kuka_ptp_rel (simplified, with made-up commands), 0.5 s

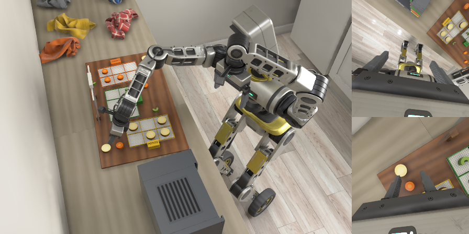R joints 104 29 -111 64 84 -78 -101, 627 -276 71, 29 -28 -92, -69 -73 1, 50. L joints 159 15 -114 66 -28 115 -129, 330 88 430, 0 0 -100, 0 -100 0, 110. Torso joints 337. Base. Camera 997 606 1330, -40 -48 -78, -77 64 0

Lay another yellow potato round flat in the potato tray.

R: PTP_REL {A1 -4.59, A2 -6.97, A3 1.21, A4 -15.04, A5 1.35, A6 3.19, A7 -9.19}
L: PTP_REL {A1 -0.01, A2 -0.02, A3 0.00, A4 -0.06, A5 -0.01, A6 0.03, A7 -0.03}
